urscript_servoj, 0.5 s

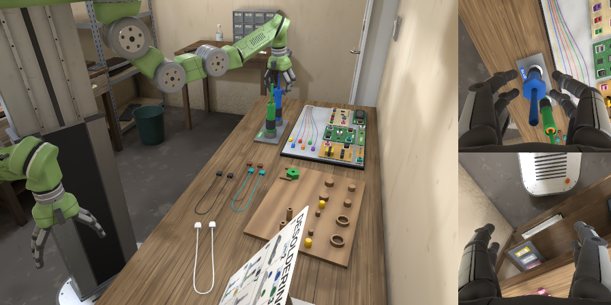R joints -15 -57 60 110 120 148 49, 272 -146 842, 0 0 -100, 9 100 0, 126, tips 18 -74 147, 18 74 147, -18 74 147, -18 -74 147. L joints 80 38 45 27 131 129 -121, 179 799 975, -2 14 -99, 100 10 0, 55, tips 18 36 146, 18 -35 146, -18 -35 146, -18 35 146. Torso joints 679. Base. Camera 959 -232 1427, -63 58 -51, 69 72 -3
servoj([-0.2552, -1.0019, 1.0501, 1.9204, 2.0923, 2.5858, 0.8609]) # right
rq_move(0) # right
set_thumb([0.018, -0.074, 0.147]) # right
set_index([0.018, 0.074, 0.147]) # right
set_middle([-0.018, 0.074, 0.147]) # right
set_ring([-0.018, -0.074, 0.147]) # right
servoj([1.3902, 0.6690, 0.7878, 0.4777, 2.2902, 2.2507, -2.1117]) # left
rq_move(144) # left
set_thumb([0.018, 0.036, 0.146]) # left
set_index([0.018, -0.035, 0.146]) # left
set_middle([-0.018, -0.035, 0.146]) # left
set_ring([-0.018, 0.035, 0.146]) # left
set_torso([0.679])
set_base([0.000, 0.000, 0.0000])

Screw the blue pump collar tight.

servoj([-0.2537, -1.0022, 1.0500, 1.9205, 2.0928, 2.5852, 0.8597]) # right
servoj([1.4020, 0.8383, 0.5816, 0.4659, 2.2237, 2.4085, -1.4951]) # left
rq_move(159) # left
set_thumb([0.018, 0.032, 0.146]) # left
set_index([0.018, -0.033, 0.147]) # left
set_middle([-0.018, -0.033, 0.147]) # left
set_ring([-0.018, 0.032, 0.147]) # left
set_base([0.000, 0.000, -0.0001])
